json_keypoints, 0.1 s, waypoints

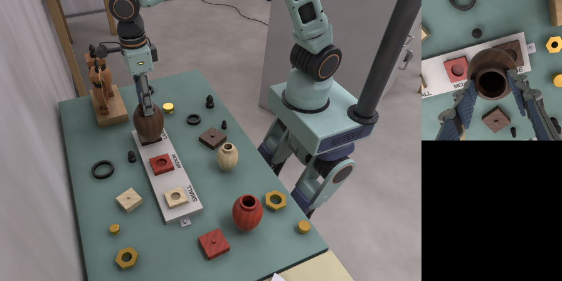R 514 -99 1094, -1 1 -100, -1 -100 -1, 48. Base. Camera 633 652 1673, -28 -65 -70, -92 40 0
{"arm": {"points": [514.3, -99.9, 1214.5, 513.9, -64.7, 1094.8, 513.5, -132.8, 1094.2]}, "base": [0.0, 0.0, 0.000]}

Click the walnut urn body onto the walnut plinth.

{"arm": {"points": [514.7, -116.9, 1217.3, 514.5, -87.2, 1097.6, 514.1, -144.4, 1097.0]}, "base": [0.5, 0.4, 0.001]}
